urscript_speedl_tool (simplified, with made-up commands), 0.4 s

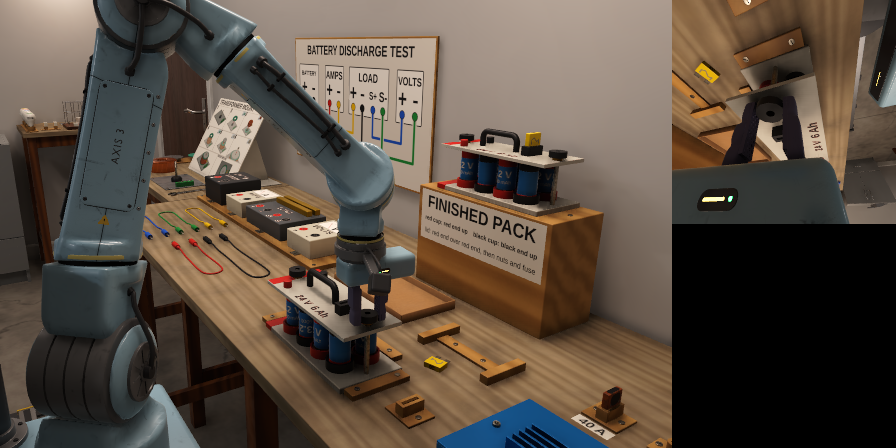R 34 361 742, 0 100 0, -90 0 -43, 27. Camera 467, 0 29 96, 100 0 0

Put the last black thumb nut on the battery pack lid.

speedl(in_tool([-0.025, -0.012, -0.002, 0.00, 0.00, 2.14]), a=5)
rq_move(193)
